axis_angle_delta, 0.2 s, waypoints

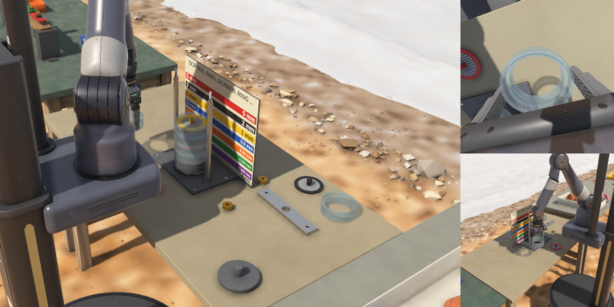R 267 319 140, 0 2 -100, -2 100 2, 104. Base. Camera -382 -1077 975, 51 67 -53, 81 -58 5

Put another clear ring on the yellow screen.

position: 1.7 -3.7 3.5; rotation: -0.97 -0.26 0.01 0.3; gripper: 9.2
